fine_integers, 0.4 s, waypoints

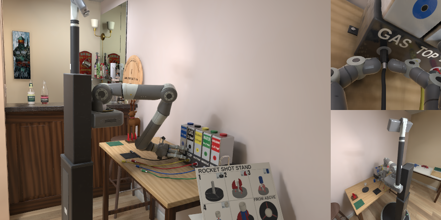R 563 -130 46, 87 -35 -34, -15 -86 49, 10, tips 0 -20 158, 30 94 177, 0 13 161, -30 94 176. Base. Camera -534 -1444 622, 58 80 -15, 81 -58 5
56304,-12960,4650,22135,1876,13930,978,0,-2001,15805,3034,9374,17679,0,1307,16099,-3034,9400,17619,0,0,0

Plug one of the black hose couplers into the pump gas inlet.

53889,-11818,10199,23694,3360,14144,4099,0,-3276,15811,3034,11612,16428,0,3047,16011,-3034,11223,16672,-1,0,1
